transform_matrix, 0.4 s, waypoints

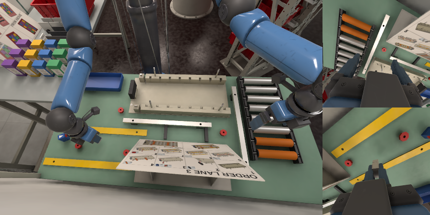R 600 -281 108, 1 0 -100, -52 -86 0, 17. L 681 369 251, 0 0 -100, 0 -100 0, 94. Base. Camera 801 23 730, -44 0 -90, 13 99 -6
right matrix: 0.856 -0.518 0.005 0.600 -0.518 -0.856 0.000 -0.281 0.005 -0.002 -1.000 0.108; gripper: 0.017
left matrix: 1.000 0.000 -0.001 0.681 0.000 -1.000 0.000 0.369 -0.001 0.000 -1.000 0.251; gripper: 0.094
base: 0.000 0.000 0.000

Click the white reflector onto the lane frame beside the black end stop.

right matrix: 0.988 0.156 -0.005 0.543 0.156 -0.988 -0.003 -0.215 -0.005 0.002 -1.000 0.130; gripper: 0.009
left matrix: 1.000 0.000 0.000 0.681 0.000 -1.000 0.000 0.369 0.000 0.000 -1.000 0.251
